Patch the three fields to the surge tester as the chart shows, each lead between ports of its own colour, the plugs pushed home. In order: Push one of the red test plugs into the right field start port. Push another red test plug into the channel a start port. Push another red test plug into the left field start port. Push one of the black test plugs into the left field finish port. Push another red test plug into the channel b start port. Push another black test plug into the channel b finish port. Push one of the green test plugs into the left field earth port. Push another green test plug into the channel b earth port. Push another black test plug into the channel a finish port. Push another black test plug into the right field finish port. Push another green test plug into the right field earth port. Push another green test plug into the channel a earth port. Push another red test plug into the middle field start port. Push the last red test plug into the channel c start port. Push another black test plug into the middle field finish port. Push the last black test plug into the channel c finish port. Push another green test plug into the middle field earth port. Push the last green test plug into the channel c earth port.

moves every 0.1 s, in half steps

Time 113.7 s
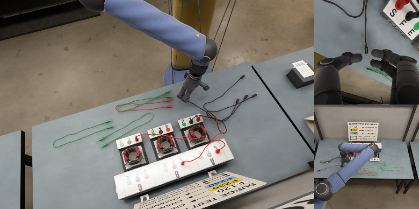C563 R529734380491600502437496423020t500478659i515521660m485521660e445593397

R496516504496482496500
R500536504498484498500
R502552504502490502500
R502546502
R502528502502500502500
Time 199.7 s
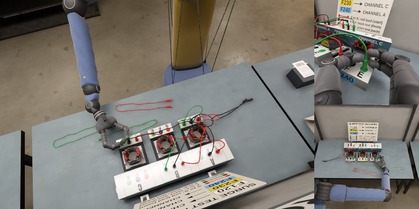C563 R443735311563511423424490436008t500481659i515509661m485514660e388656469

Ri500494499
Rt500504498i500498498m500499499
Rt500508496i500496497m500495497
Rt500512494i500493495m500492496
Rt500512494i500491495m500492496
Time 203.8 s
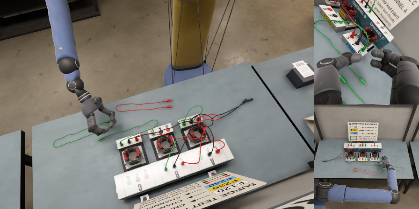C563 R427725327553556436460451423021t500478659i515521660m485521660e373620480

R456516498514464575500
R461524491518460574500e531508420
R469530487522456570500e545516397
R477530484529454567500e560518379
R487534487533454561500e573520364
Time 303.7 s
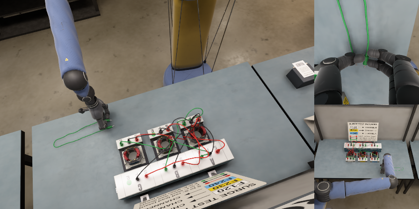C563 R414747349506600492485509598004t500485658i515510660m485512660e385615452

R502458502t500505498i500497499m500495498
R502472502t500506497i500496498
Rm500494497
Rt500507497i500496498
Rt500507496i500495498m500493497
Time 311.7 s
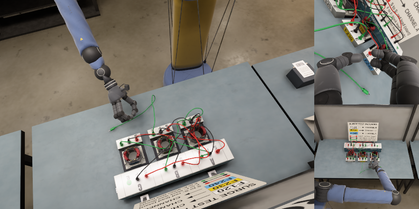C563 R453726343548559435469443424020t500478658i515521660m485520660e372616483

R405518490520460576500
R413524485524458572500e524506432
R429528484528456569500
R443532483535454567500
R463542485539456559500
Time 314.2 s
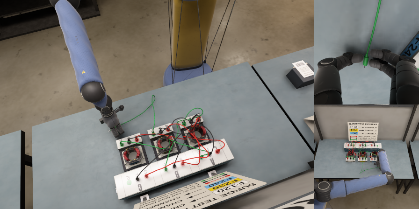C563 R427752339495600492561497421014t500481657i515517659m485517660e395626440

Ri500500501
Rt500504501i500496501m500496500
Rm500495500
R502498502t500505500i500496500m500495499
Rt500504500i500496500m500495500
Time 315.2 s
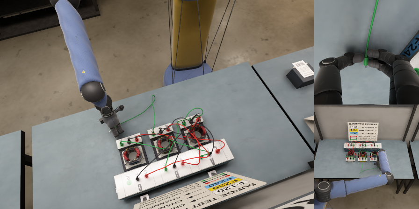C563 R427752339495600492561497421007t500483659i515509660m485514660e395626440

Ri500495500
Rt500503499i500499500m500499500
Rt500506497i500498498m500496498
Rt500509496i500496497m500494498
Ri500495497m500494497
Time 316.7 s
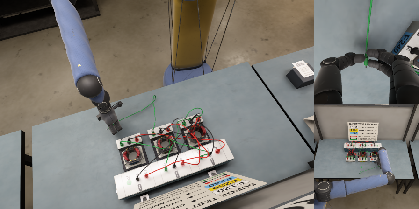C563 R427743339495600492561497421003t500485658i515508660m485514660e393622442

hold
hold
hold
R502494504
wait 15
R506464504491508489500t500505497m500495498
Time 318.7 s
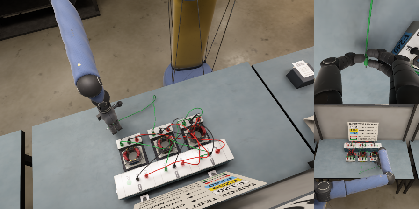C563 R427742339495600492561497421003t500485658i515509660m485514660e393622442

R515432507480516478500t500506497i500495497
R535406513472520470500i500494497m500494498
R563394513471520462500t500507496m500494497e444468592
R583392511473518460500t500508496i500493497m500493497e455466579
R594398506477516458500t500509495i500492496
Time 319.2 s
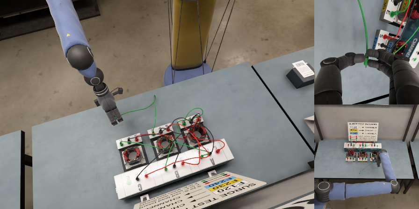C563 R440719340518593469541464416003t500485658i515508660m485513660e379614463

R600406502481512458500m500492496
R602410499485510459500
R601412490488510457500
R602412482488510455500
R599416466492512451500
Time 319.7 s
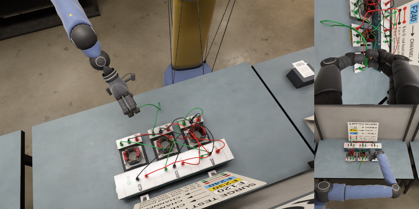C563 R467695337545576454514443419003t500485658i515508660m485513660e375611472

R591426447495516445500
R563446415499524440500
R529470390503528438500e521536460
R494488377503530442500
R468498375502532448500
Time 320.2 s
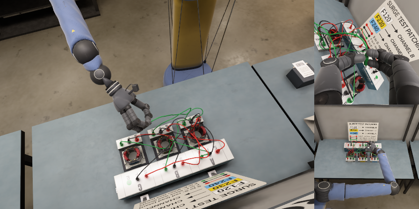C563 R480682312566548442467449421003t500485658i515508660m485513660e380619463

R450506381502532452500
R441508385502532454500
R437518386502532454500e542568455
R439532391500530454500
R447562407502528456500
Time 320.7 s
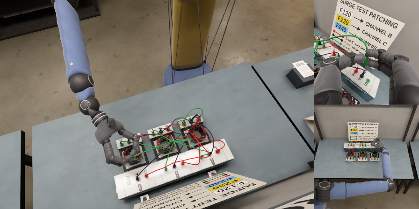C563 R464686280563523426430475433003t500485658i515508660m485513660e390635451

R460596428505526460500
R474610452507522466500
R487608469506518472500e567594471
R495584484506514480500e556578483
R502556494503510486500e545566494
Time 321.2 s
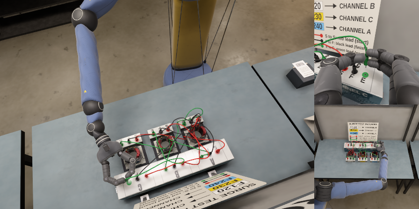C563 R457711267556512418417500444003t500485658i515508660m485513660e405658443

R502526502e528542496
hold
R502496502500502500500
hold
hold
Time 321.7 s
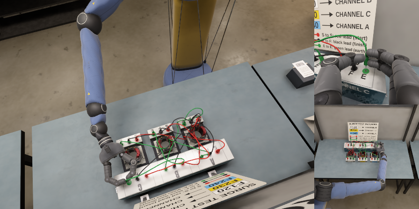C563 R457716267554510416416504447003t500485658i515508660m485513660e407663444

hold
hold
hold
R502496502
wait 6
R504504502498500500500t500511494i500491495m500491495
R504514502496500502500t500514492i500488493m500488494e523526494
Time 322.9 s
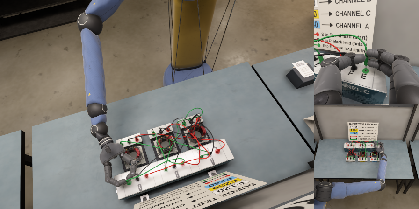C563 R457718266554510416416504447003t500486658i515508660m485513660e408663444

R504514502e524530496
R500506504t500515491i500488493m500487493
R500504504t500512493i500490495m500490495
R502504502t500511494i500491495
R504506502
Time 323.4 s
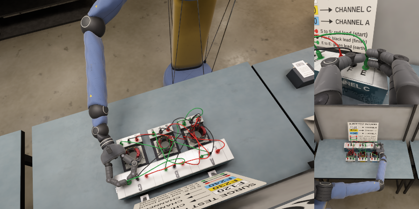C563 R457721266553509416416503447002t500486659i515508661m485513660e410667444

R502506502
R502510504t500512493i500490494
R502514504t500513492i500489494m500489495
R502518504t500515491i500488493m500487494
R502520504t500515490i500487492m500487493
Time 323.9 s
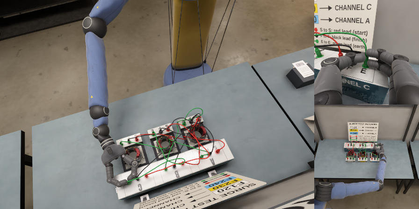C563 R457722266553508416415503447002t500486659i515507660m485513660e412669444

R502522504
R502522504t500516490m500487493
hold
R502512504
R502506504
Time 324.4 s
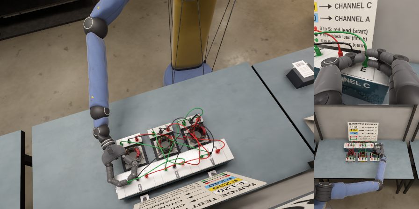C563 R457724267553509416415502447002t500486659i515507660m485512660e413669443

R502502504
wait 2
Rt500514491i500490494m500489494
Rt500505496i500499497m500496497
Rt500496498i500509499m500505499
Rt500492500i500511500m500508500
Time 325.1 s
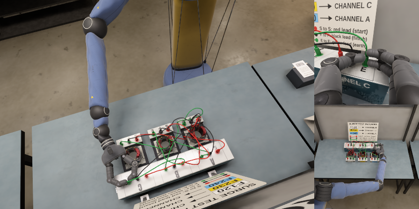C563 R457724267553509416415502447004t500485658i515510659m485513660e412669444

Rt500492501i500513501m500509500
R500500504500500498500t500494501i500508501m500509501
Rt500498500i500503500m500508501
Rm500507502
R498498506t500501500
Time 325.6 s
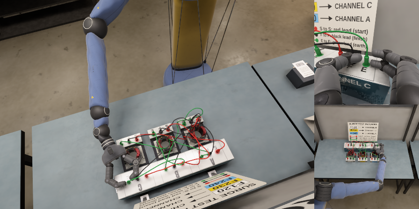C563 R457724267553509416415503447021t500477658i515521660m485520659e412669444

R495492514
R486486523
R475476532
R463470537m500498500
R447474536m500496499
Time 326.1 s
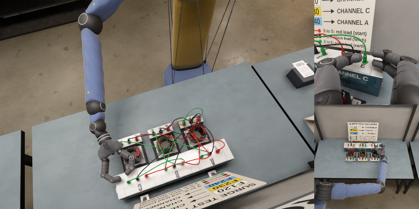C563 R451720272553509416415503447022t500478659i515521660m485525661e405667450

R435478529
R426478520e487496515
R420476519t500491500i500509500m500508500e487492513
R414464521t500485502i500515502m500514502e481482512
R415446527e476480522
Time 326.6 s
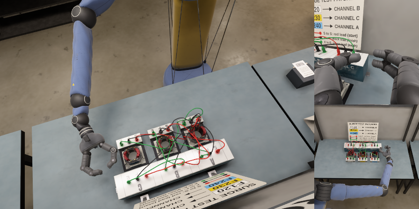C563 R431714278553509416415503447034t500471659i515527660m485528661e398662457

R423430534t500492501i500508501m500508501e467474531
R433418539
R445412540
R459420533
R476438526e482480519
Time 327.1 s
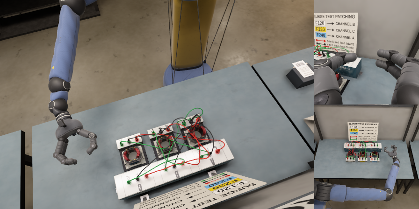C563 R414696286553509416415503447050t500463660i515535661m485535662e386650469

R489460515e495498510
R495482508e504506500
hold
hold
hold
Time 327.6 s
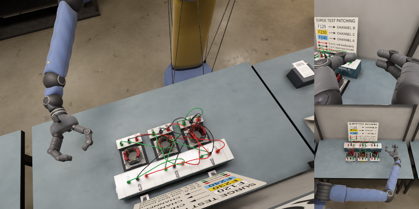C563 R411689289553509416415503447050t500463660i515535661m485536662e384649471

hold
hold
hold
hold
hold
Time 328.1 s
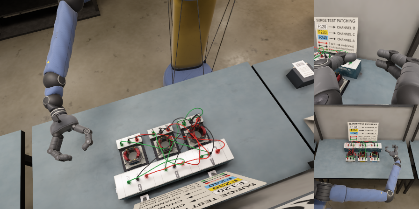C563 R411689289553509416415503447050t500463660i515535661m485536662e384649471

hold
hold
hold
hold
hold
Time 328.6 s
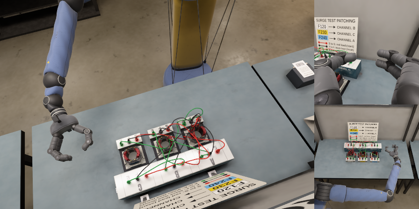C563 R411689289553509416415503447050t500463660i515535661m485536662e384649471

done
